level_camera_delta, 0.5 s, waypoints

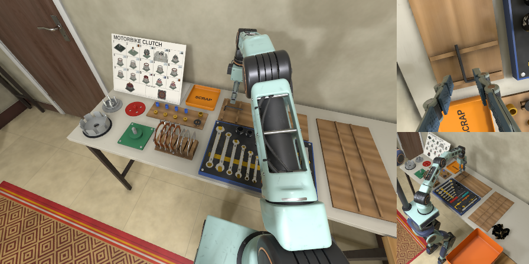R 179 585 668, 0 100 -1, -29 -1 -96, 40. Base. Camera 679, 0 80 61, 100 0 0

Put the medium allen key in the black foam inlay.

R498500503501500500500 B500500500
